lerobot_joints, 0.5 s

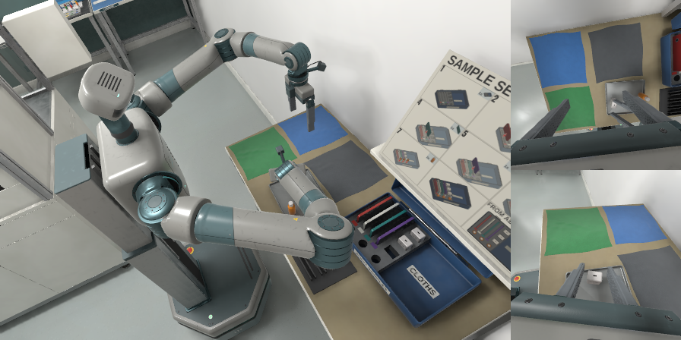R joints 91 43 -116 128 54 -33 31, 509 -42 91, 21 61 -77, 94 -33 0, 54. L joints 99 17 -87 87 98 -96 71, 630 29 269, 0 0 -100, 0 -100 0, 128. Torso joints 709. Base. Camera 239 -775 1078, 13 63 -77, 90 -40 -18
{"right_j1.pos": 91.3, "right_j2.pos": 42.7, "right_j3.pos": -116.3, "right_j4.pos": 127.9, "right_j5.pos": 53.6, "right_j6.pos": -32.7, "right_j7.pos": 31.0, "right_grip.pos": 42, "left_j1.pos": 99.0, "left_j2.pos": 17.2, "left_j3.pos": -87.2, "left_j4.pos": 87.2, "left_j5.pos": 98.3, "left_j6.pos": -95.8, "left_j7.pos": 70.7, "left_grip.pos": 100, "t1.pos": 708.9, "forward.pos": 0.0, "left.pos": 0.0, "turn_left.pos": 0.0}

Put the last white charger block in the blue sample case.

{"right_j1.pos": 86.4, "right_j2.pos": 42.2, "right_j3.pos": -115.8, "right_j4.pos": 125.7, "right_j5.pos": 49.2, "right_j6.pos": -32.2, "right_j7.pos": 31.3, "right_grip.pos": 42, "left_j1.pos": 99.0, "left_j2.pos": 17.2, "left_j3.pos": -87.2, "left_j4.pos": 87.3, "left_j5.pos": 98.3, "left_j6.pos": -95.8, "left_j7.pos": 70.8, "left_grip.pos": 100, "t1.pos": 708.9, "forward.pos": 0.1, "left.pos": 0.1, "turn_left.pos": 0.0}
